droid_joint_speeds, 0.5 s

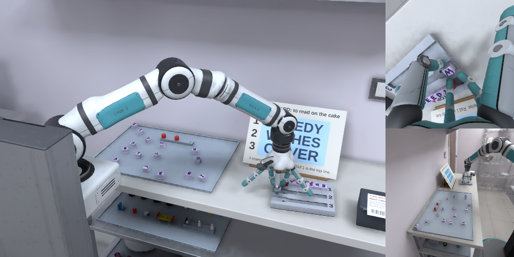R joints 52 60 64 0 56 -58, 482 -540 38, 0 0 -100, 99 10 0, 36, tips 0 -26 146, 113 -37 129, 15 21 146, -15 21 146, -110 -36 132. Torso joints 750. Base. Camera -716 -707 860, 83 34 -45, 37 -93 -2

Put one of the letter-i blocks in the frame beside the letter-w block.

[-0.13, -0.37, 0.56, 0.00, -0.19, 0.99, 0.82, 0.000, 0.004, 0.001, -0.001, -0.001, -0.001, -0.002, -0.001, -0.001, 0.004, -0.003, -0.001, 0.003, 0.000, 0.003, 0.000, 0.000, 0.000, 0.000]
